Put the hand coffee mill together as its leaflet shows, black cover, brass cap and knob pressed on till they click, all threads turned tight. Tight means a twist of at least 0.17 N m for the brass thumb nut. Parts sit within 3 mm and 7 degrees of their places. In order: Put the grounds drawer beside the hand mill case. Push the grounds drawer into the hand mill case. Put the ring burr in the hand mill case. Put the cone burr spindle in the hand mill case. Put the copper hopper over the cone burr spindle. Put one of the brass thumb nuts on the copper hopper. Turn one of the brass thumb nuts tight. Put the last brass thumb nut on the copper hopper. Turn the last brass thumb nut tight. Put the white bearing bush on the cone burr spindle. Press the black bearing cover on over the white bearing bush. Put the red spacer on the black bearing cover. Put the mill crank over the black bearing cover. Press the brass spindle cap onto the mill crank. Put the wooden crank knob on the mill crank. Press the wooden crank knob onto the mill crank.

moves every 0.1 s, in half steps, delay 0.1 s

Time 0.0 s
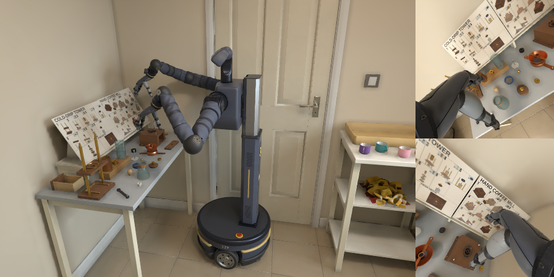C522 R387605718500600500404500530096t515488623i521606624m504606625r487607622l472604602e460586768 L415627613500600500596500470096t515512623i521394624m504394625r487393622l472396602e476630557

hold
R500496500 L500496500
R500488500e500488500 L500486500e500488500
R500474500e500474500 L500474500e500474500
R502462501e500464500 L502464501e500464500
R502454501e501458498 L502454501e498454499
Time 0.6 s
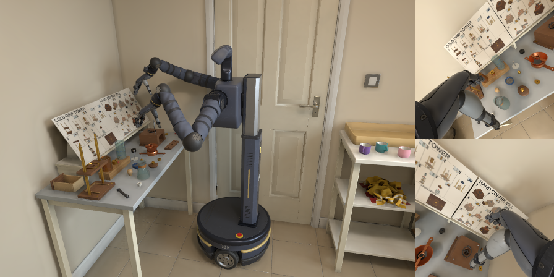C522 R387601718500600500404500530096t515488623i521606624m504606625r487607622l472604602e460583767 L415623613500600500596500470096t515512623i521394624m504394625r487393622l472396602e476627557

R500450500e501454498 L500450500e498450499
R500454500e500454500 L500454500e498454499
R500458500e500458500 L502458501e500458500
R500460500e500460500 L502458501e500460500
R502458501e500460500 L500458500e500460500
